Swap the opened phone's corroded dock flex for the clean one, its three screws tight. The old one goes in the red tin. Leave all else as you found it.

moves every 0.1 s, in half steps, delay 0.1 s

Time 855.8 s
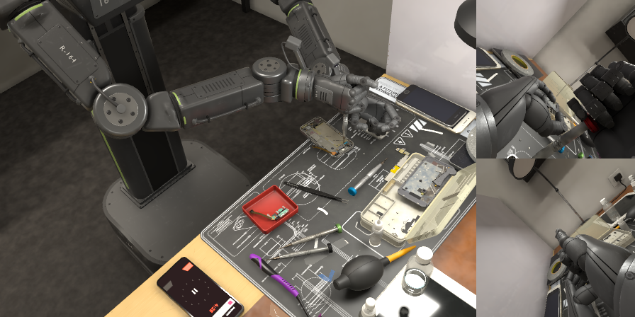C549 R544651426594505535535500406000t546584565i519539547m504538545r489535539l476537553e427641408 L543670411481500402402500519012t514478591i514443591m505464563r492466556l482467550e505649525

hold
hold
hold
hold
hold
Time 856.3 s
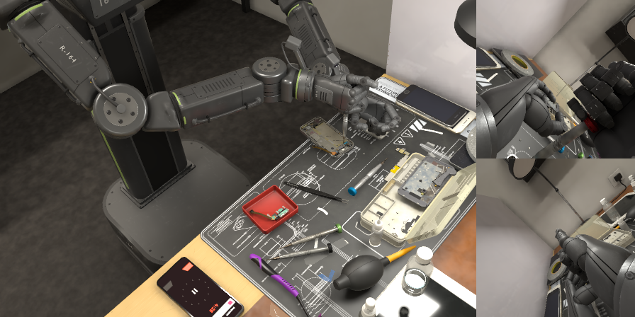C549 R544651426594505535535500406000t546584565i519539547m504538545r489535539l476537553e427641408 L543670411481500402402500519012t514478591i514443591m505464563r492466556l482467550e505649525

hold
hold
hold
hold
hold
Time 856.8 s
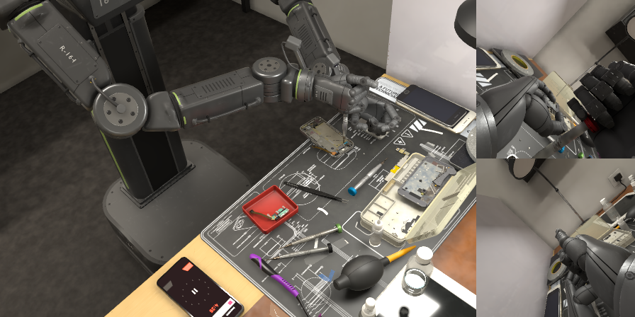C549 R544651426594505535535500406000t546584565i519539547m504538545r489535539l476537553e427641408 L543670411481500402402500519012t514478591i514443591m505464563r492466556l482467550e505649525

hold
hold
hold
hold
hold
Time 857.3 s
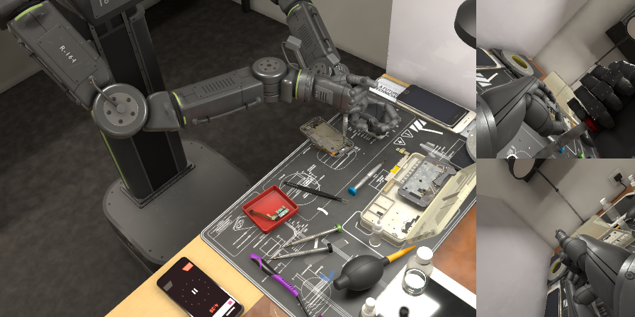C549 R544651426594505535535500406000t546584565i519539547m504538545r489535539l476537553e427641408 L543670411481500402402500519012t514478591i514443591m505464563r492466556l482467550e505649525

hold
hold
hold
hold
hold
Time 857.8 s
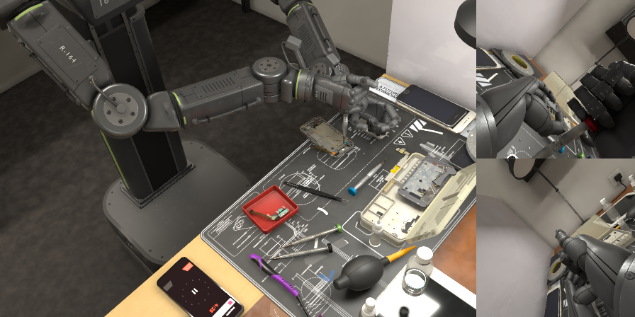C549 R544651426594505535535500406000t546584565i519539547m504538545r489535539l476537553e427641408 L543670411481500402402500519012t514478591i514443591m505464563r492466556l482467550e505649525

hold
hold
hold
hold
hold
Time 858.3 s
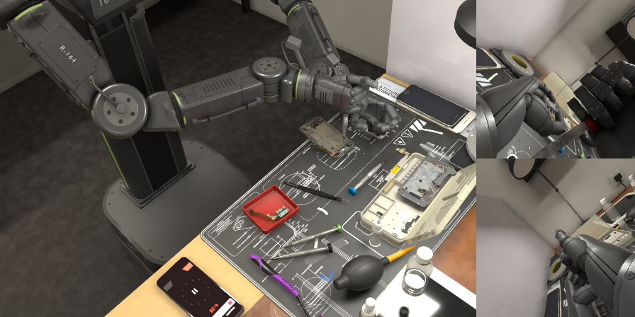C549 R544651426594505535535500406000t546584565i519539547m504538545r489535539l476537553e427641408 L543670411481500402402500519012t514478591i514443591m505464563r492466556l482467550e505649525

hold
R498496500
R498492500
hold
hold
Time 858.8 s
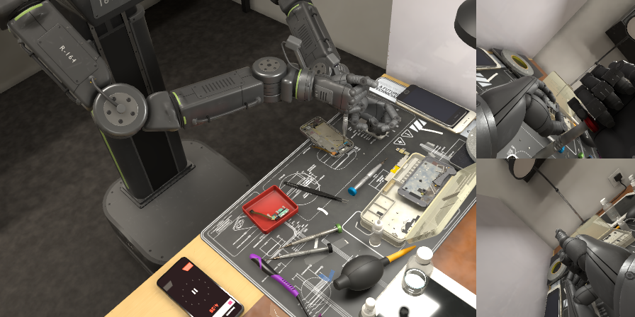C549 R544651426594505535535500406000t546584565i519539547m504538545r489535539l476537553e427641408 L543670411481500402402500519012t514478591i514443591m505464563r492466556l482467550e505649525

hold
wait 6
R498498502498500500500
R498500504496500500500e506494497
hold
hold
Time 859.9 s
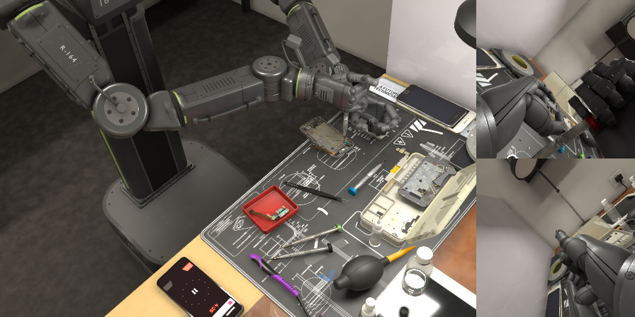C549 R545651427594505535535499406000t546584565i519539547m504538545r489535539l476537553e427641408 L543670411481500402402500519012t514478591i514443591m505464563r492466556l482467550e505649525

R496498500
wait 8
R498500500
hold
hold
hold
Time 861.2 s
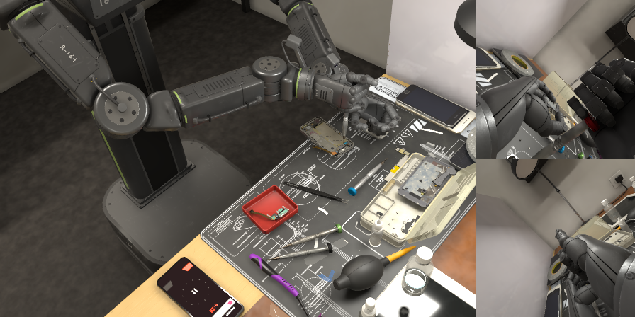C549 R545651427594506534535498406000t546584565i519539547m504538545r489535539l476537553e427640407 L543670411481500402402500519012t514478591i514443591m505464563r492466556l482467550e505650525

hold
hold
hold
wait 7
R498496500
hold
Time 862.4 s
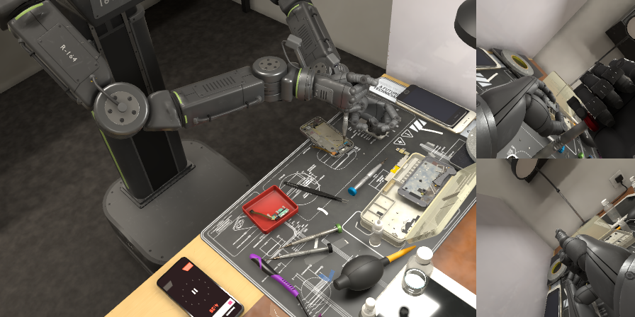C549 R545651427594506534535498406000t546584565i519539547m504538545r489535539l476537553e427640407 L543670411481500402402500519012t514478591i514443591m505464563r492466556l482467550e505650525

hold
hold
R496498500
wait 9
R498500500
hold
hold
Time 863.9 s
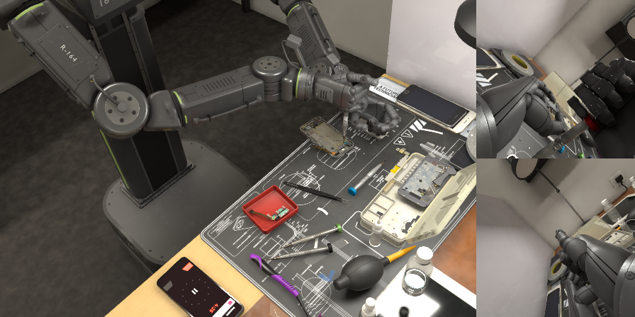C549 R545651427594506534535498406000t546584565i519539547m504538545r489535539l476537553e427640407 L543670411481500402402500519012t514478591i514443591m505464563r492466556l482467550e505650525

hold
hold
hold
hold
hold
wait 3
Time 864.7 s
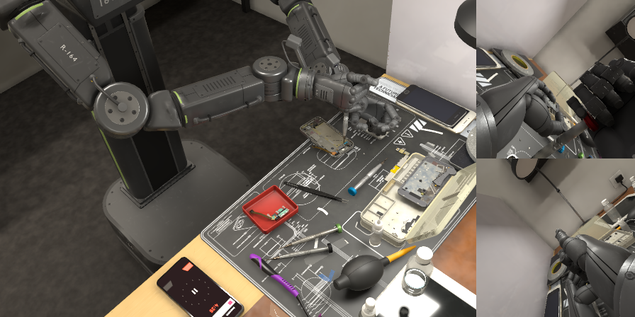C549 R545651427594506534535498406000t546584565i519539547m504538545r489535539l476537553e427640407 L543670411481500402402500519012t514478591i514443591m505464563r492466556l482467550e505650525

hold
hold
hold
R496496500
hold
hold
hold
R498498500
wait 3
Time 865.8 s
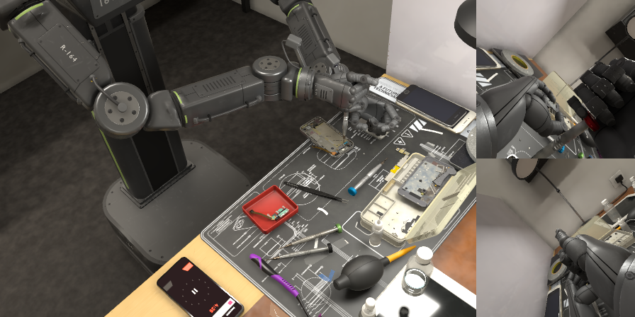C549 R545651427594506534535498406000t546584565i519539547m504538545r489535539l476537553e427640407 L543670411481500402402500519012t514478591i514443591m505464563r492466556l482467550e505650525

hold
hold
hold
hold
hold
hold
R496500500
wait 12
R498500498 L497498512
L497498523
L498496532
L495496531
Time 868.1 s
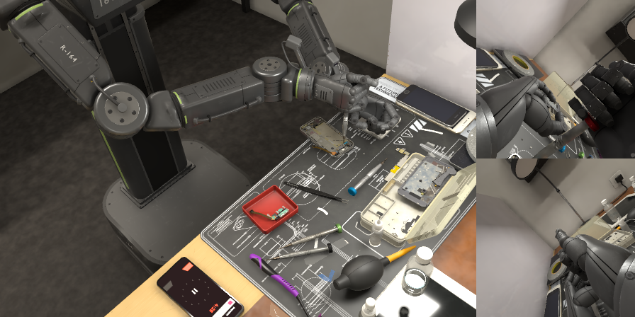C549 R545651427594506534535498406000t546584565i519539547m504538545r489535539l476537553e427641407 L543670412481500402402500519012t514478591i514443591m505464563r492466556l482467550e505649526

L497496523
hold
hold
R498498500
hold
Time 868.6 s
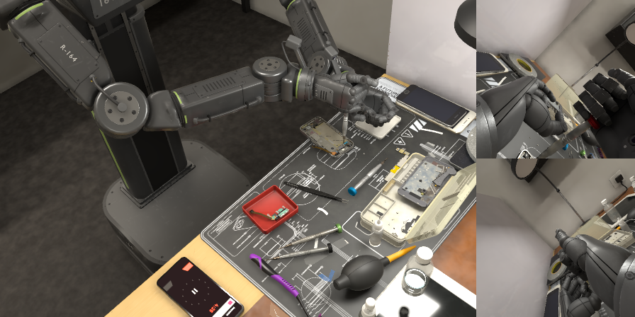C549 R545651427594506534535498406000t546584565i519539547m504538545r489535539l476537553e427641407 L543669417481500402402500519012t514478591i514443591m505464563r492466556l482467550e505648530

hold
hold
hold
L494498501
L490498501
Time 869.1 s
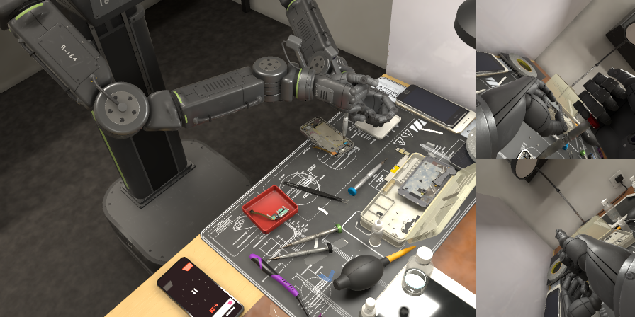C549 R545651427594506534535498406000t546584565i519539547m504538545r489535539l476537553e427641407 L543669417481500402402500519012t514478591i514443591m505464563r492466556l482467550e505648530

L490500497
L491500493
L495500489
L494498487t500501500
L494498487
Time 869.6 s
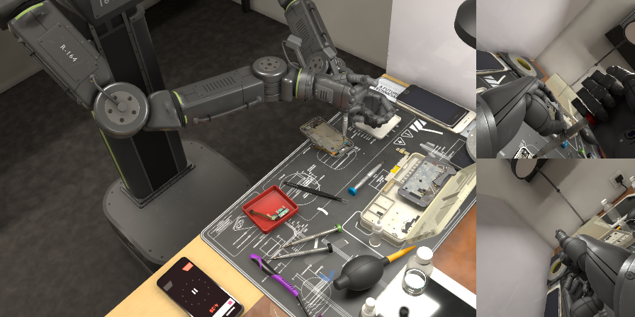C549 R545651427594506534535498406000t546584565i519539547m504538545r489535539l476537553e427641407 L542670416481500402402500519011t514477590i514443591m505464563r492466556l482467550e505649530

L494498487t500502500
L496498486
L496498486t500503500
L494498487
L495500489
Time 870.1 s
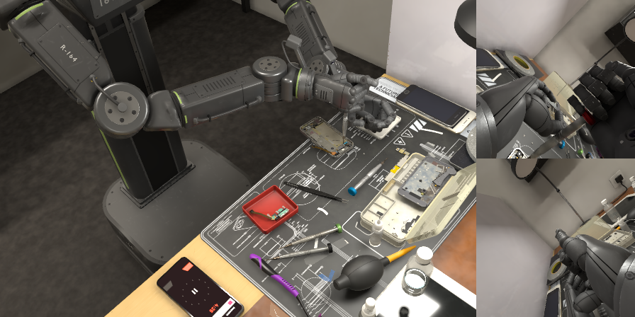C549 R545651427594506534535498406000t546584565i519539547m504538545r489535539l476537553e427641407 L541670413481500402402500519011t514477590i514443591m505464563r492466556l482467550e504650527

L495500493
Lt500503501
hold
hold
L502498500
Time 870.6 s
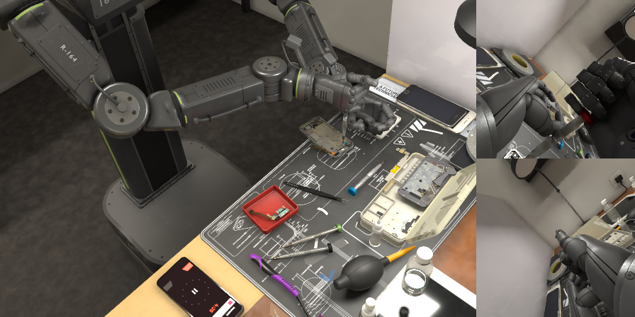C549 R545651427594506534534498406000t546584565i519539547m504538545r489535539l476536553e427641407 L541670411481500402402500519012t515478590i514443591m505464563r492466556l482467550e504650526

L506498499
L508498499t499501500
Lt500499500
L504496500t500498500
hold
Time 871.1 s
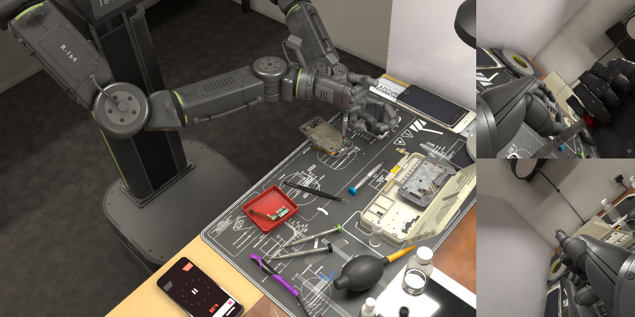C549 R545651427594506534535498406000t546584565i519539547m504538545r489535539l476537553e427641407 L542670411481500402402500519014t514480591i514443591m505464563r492466556l482467550e505650525

hold
hold
hold
hold
hold
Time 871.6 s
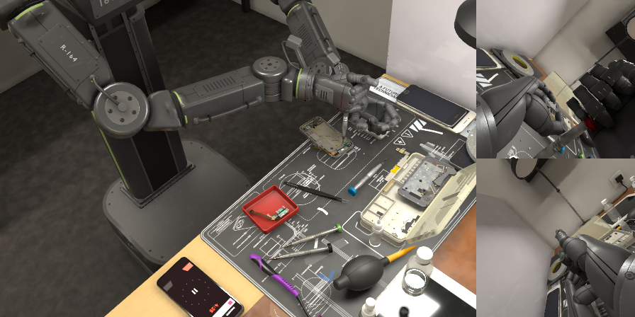C549 R545651427594506534535498406000t546584565i519539547m504538545r489535539l476537553e427641407 L543670411481500402402500519012t514478591i514443591m505464563r492466556l482467550e505650525

hold
hold
hold
hold
hold
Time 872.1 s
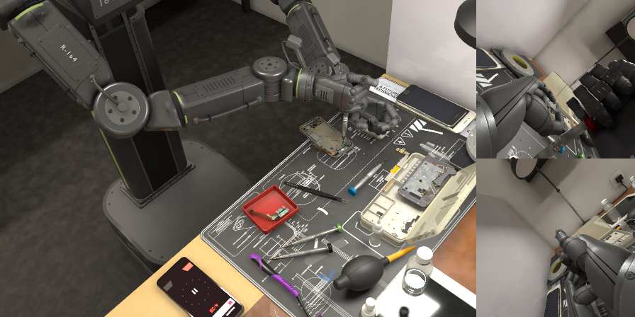C549 R545651427594506534535498406000t546584565i519539547m504538545r489535539l476537553e427641407 L543670411481500402402500519012t514478591i514443591m505464563r492466556l482467550e505650525

hold
hold
hold
hold
hold
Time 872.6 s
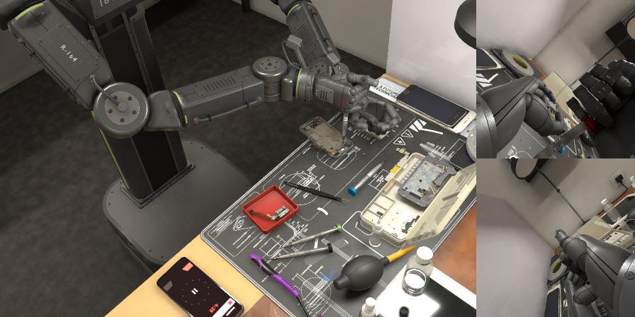C549 R545651427594506534535498406000t546584565i519539547m504538545r489535539l476537553e427641407 L543670411481500402402500519012t514478591i514443591m505464563r492466556l482467550e505650525

hold
hold
hold
hold
hold
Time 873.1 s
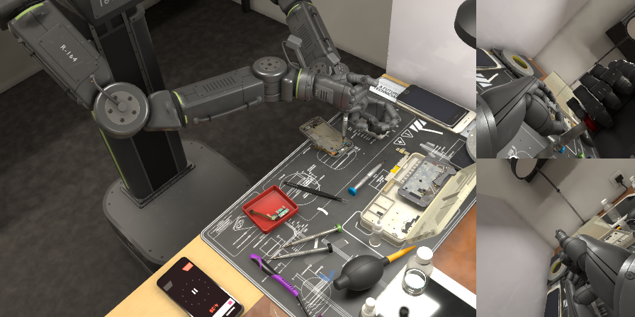C549 R545651427594506534535498406000t546584565i519539547m504538545r489535539l476537553e427641407 L543670411481500402402500519012t514478591i514443591m505464563r492466556l482467550e505650525

hold
hold
hold
hold
hold
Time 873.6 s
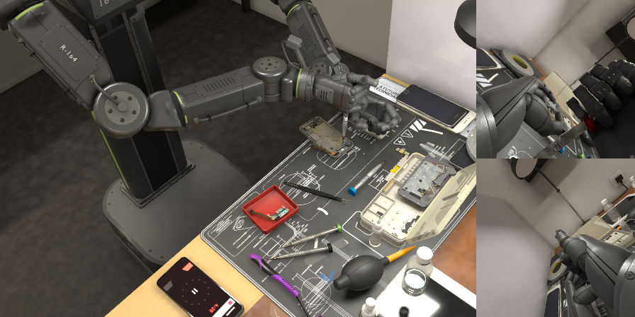C549 R545651427594506534535498406000t546584565i519539547m504538545r489535539l476537553e427641407 L543670411481500402402500519012t514478591i514443591m505464563r492466556l482467550e505650525

hold
hold
hold
hold
hold
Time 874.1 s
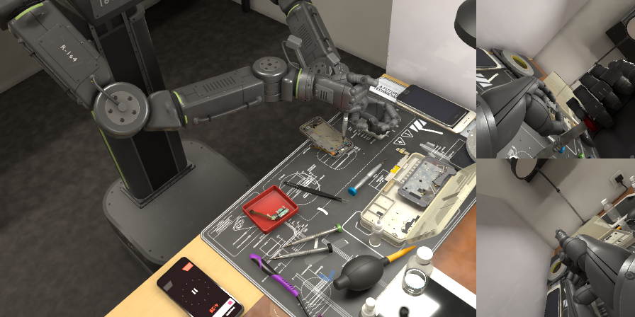C549 R545651427594506534535498406000t546584565i519539547m504538545r489535539l476537553e427641408 L543670411481500402402500519012t514478591i514443591m505464563r492466556l482467550e505650525

hold
hold
hold
hold
hold
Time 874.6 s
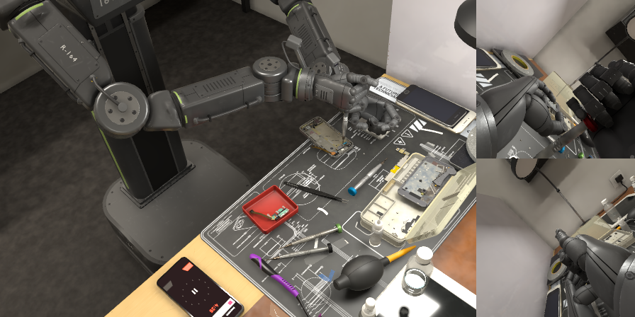C549 R545651427594506534535498406000t546584565i519539547m504538545r489535539l476537553e427641408 L543670411481500402402500519012t514478591i514443591m505464563r492466556l482467550e505650525

hold
hold
hold
hold
hold
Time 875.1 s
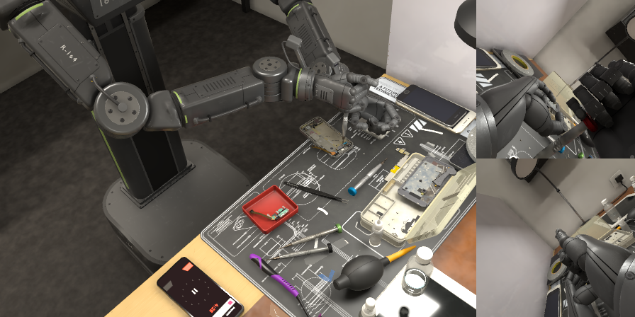C549 R545651427594506534535498406000t546584565i519539547m504538545r489535539l476537553e427641408 L543670411481500402402500519012t514478591i514443591m505464563r492466556l482467550e505650525

hold
hold
hold
hold
hold
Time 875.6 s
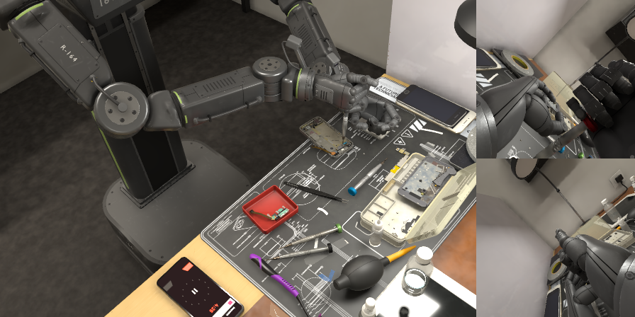C549 R545651427594506534535498406000t546584565i519539547m504538545r489535539l476537553e427641408 L543670411481500402402500519012t514478591i514443591m505464563r492466556l482467550e505650525

hold
hold
hold
hold
hold
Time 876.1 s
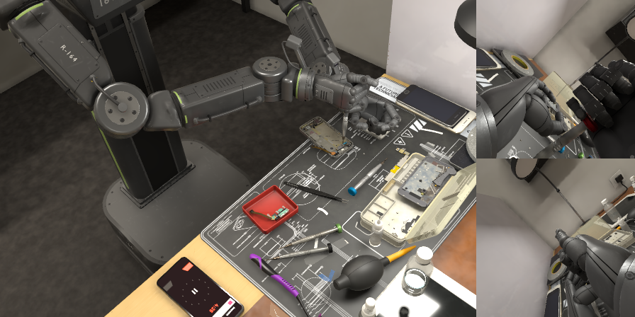C549 R545651427594506534535498406000t546584565i519539547m504538545r489535539l476537553e427641408 L543670411481500402402500519012t514478591i514443591m505464563r492466556l482467550e505650525

hold
hold
hold
hold
hold
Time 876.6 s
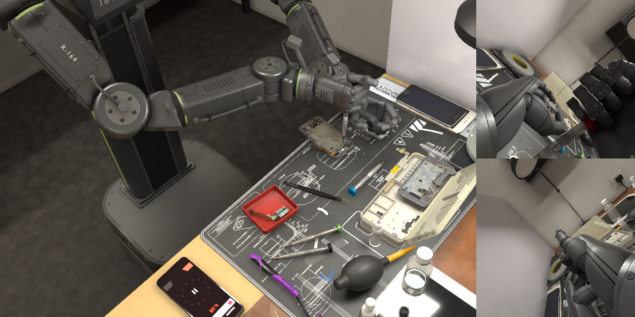C549 R545651427594506534535498406000t546584565i519539547m504538545r489535539l476537553e427641408 L543670411481500402402500519012t514478591i514443591m505464563r492466556l482467550e505650525

hold
hold
hold
R496498500 L497498510
R494500499 L496498521
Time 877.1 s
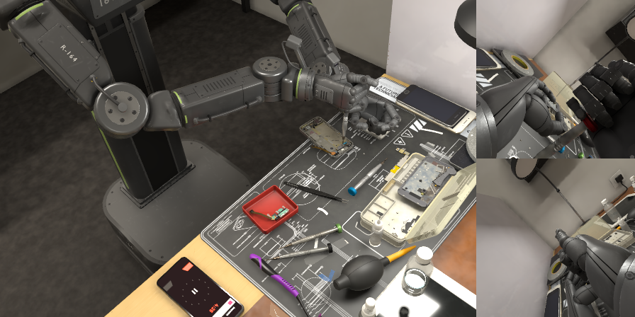C549 R545651427594506534535498406000t546584565i519539547m504538545r489535539l476537553e427641408 L543670411481500402402500519012t514478591i514443591m505464563r492466556l482467550e505650525

L497498529
L495496531
hold
R498498500 L495498511
hold
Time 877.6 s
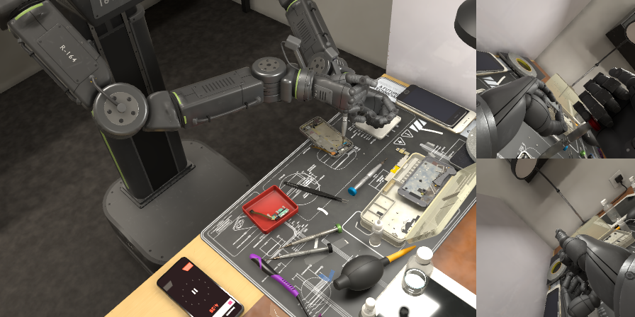C549 R544651427594506534535498406000t546584565i519539547m504538545r489535539l476537553e427641407 L543670416481500402402500519012t514478591i514443591m505464563r492466556l482467550e505649530

hold
L498498500
hold
hold
hold
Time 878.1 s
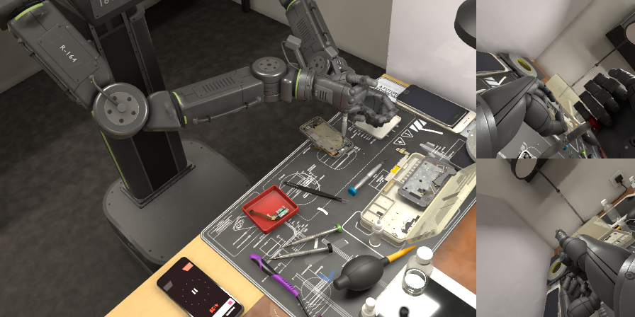C549 R544651427594506534535498406000t546584565i519539547m504538545r489535539l476537553e427641407 L543670417481500402402500519012t514478591i514443591m505464563r492466556l482467550e505649530

hold
hold
hold
hold
hold
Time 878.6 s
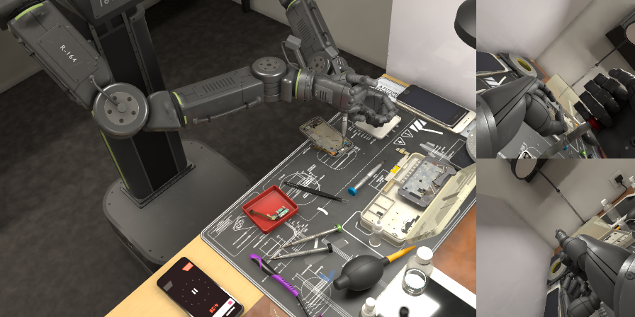C549 R544651427594506534535498406000t546584565i519539547m504538545r489535539l476537553e427641407 L543670417481500402402500519012t514478591i514443591m505464563r492466556l482467550e505649530

hold
hold
hold
hold
hold
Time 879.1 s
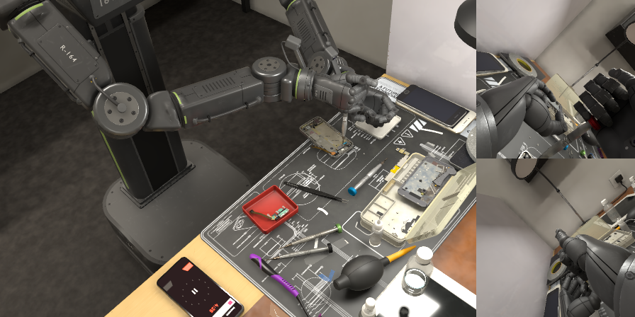C549 R544651427594506534535498406000t546584565i519539547m504538545r489535539l476537553e427641407 L543670417481500402402500519012t514478591i514443591m505464563r492466556l482467550e505649530

hold
R496500500
hold
hold
hold
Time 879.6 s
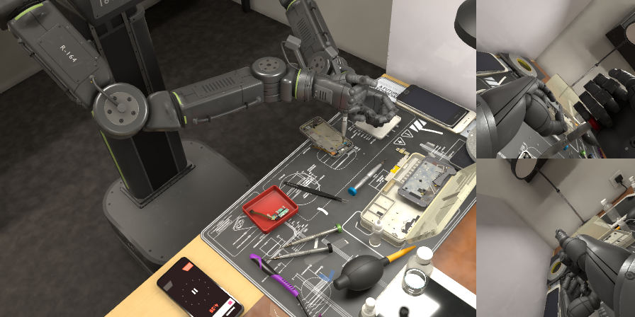C549 R544651427594506534535498406000t546584565i519539547m504538545r489535539l476537553e427641407 L543670417481500402402500519012t514478591i514443591m505464563r492466556l482467550e505649530

hold
hold
hold
hold
L494498501
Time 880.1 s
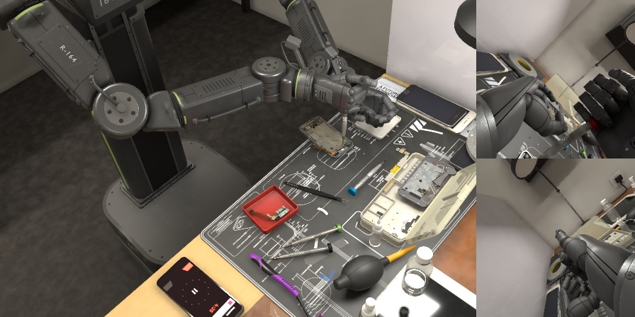C549 R544651427594506534535498406000t546584565i519539547m504538545r489535539l476537553e427641407 L543670417481500402402500519012t514478591i514443591m505464563r492466556l482467550e505649530

L492498501e504496502
L492498497
L493498493
L495498489
L495498489
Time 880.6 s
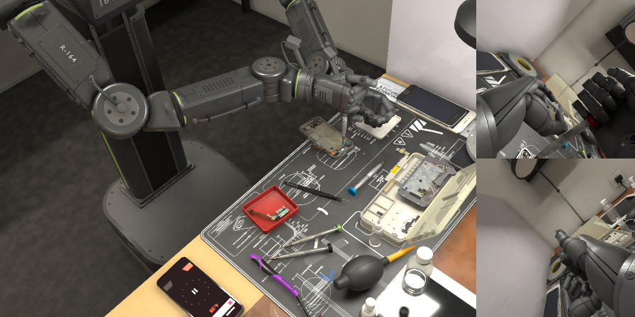C549 R544651427594506534535498406000t546584565i519539547m504538545r489535539l476537553e427641407 L542670416481500402402500519012t514478591i514443591m505464563r492466556l482467550e506648530

L497498488
L497498488
L496498486
L494500487
L496500486
